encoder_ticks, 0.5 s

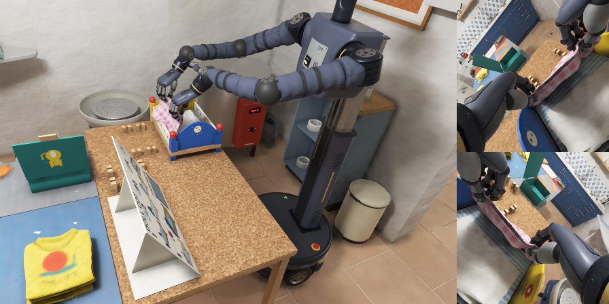R joints 47 42 -46 78 58 -56 -2, 649 -273 166, 1 0 -100, 91 41 1, 0, tips 16 47 123, 21 62 125, 4 59 124, -13 56 122, -27 59 109. L joints 73 -2 -94 65 39 -66 74, 621 -109 170, 2 0 -100, -99 10 -2, 0, tips 16 -49 124, 21 -65 125, 4 -62 125, -13 -57 122, -27 -60 109. Torso joints 795. Base. Camera 838 1069 859, -29 -76 -58, -95 28 11
2580,2525,1521,2935,2713,1412,2031,0,16,47,123,21,62,125,4,59,124,-13,56,122,-27,59,109,2883,2023,981,2783,2494,1300,2886,0,16,-49,124,21,-65,125,4,-62,125,-13,-57,122,-27,-60,109,795,0,0,2048

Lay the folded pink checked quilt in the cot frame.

2457,2602,1512,3041,2682,1500,2087,0,17,63,115,20,52,122,4,56,123,-13,56,122,-28,59,109,2820,2029,923,2866,2409,1274,3005,0,17,-67,116,20,-55,122,5,-55,123,-13,-58,122,-27,-60,109,795,0,0,2048
